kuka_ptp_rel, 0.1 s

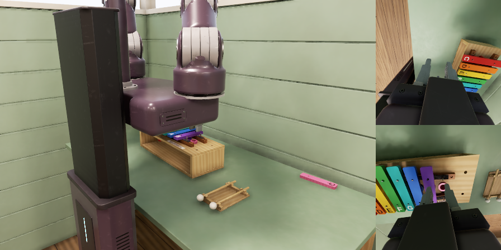R joints -49 47 31 73 1 28 47, 346 149 927, 1 1 -100, 4 -100 -1, 32. L joints 72 15 34 121 -1 11 15, 141 446 1015, 0 0 -100, 100 -6 0, 37. Torso joints 843. Base. Camera -423 -717 1298, 61 73 -30, 77 -64 0

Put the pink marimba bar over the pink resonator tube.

R: PTP_REL {A1 2.80, A2 -0.72, A3 0.61, A4 0.99, A5 -0.92, A6 -0.80, A7 -6.51}
R: GRIP(46.8)
L: PTP_REL {A1 0.05, A2 0.07, A3 -0.02, A4 -0.07, A5 0.06, A6 0.04, A7 -0.11}
